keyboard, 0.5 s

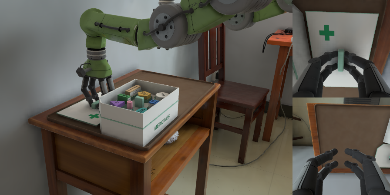R 77 231 1134, 0 100 0, -45 0 -89, 17, tips 19 -16 146, 18 17 147, -18 16 146, -18 -16 146. L -151 375 889, 0 100 0, -87 0 49, 11, tips 18 13 146, 18 -14 147, -18 -14 147, -18 12 147. Base. Camera 405, 1 37 93, 100 -2 0

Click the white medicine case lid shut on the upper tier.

R> x1 L> r27 x11 thumb 0 -13 -11 index 0 17 -17 middle 0 17 -17 ring 0 -16 -16
